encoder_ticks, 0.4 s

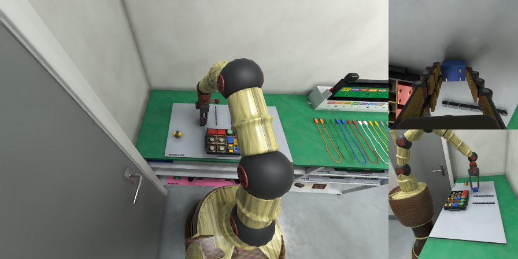R joints -2 24 34 81 0 41 -89, 642 27 912, 0 0 -100, 100 2 0, 45. Torso joints 258. Base. Camera 48 181 1736, 53 -9 -84, -16 -99 0
2021,2321,2436,2965,2052,2515,1036,45,258,0,0,2048

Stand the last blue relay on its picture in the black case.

2021,2297,2425,2973,2052,2541,1036,40,258,0,0,2048
